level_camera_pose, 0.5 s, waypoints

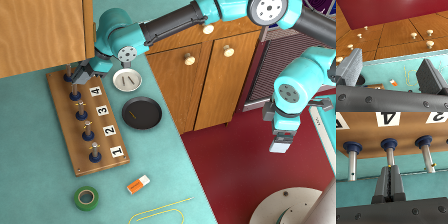R -142 1208 924, -52 80 -30, 50 0 -87, 3. L 359 1095 711, 0 100 0, -3 0 -100, 94. Camera 1301, 7 82 56, 100 -8 0
R464802481448580470550500413003 L590774428500600500497500400094

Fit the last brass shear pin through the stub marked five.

R465802481448580470549500413018
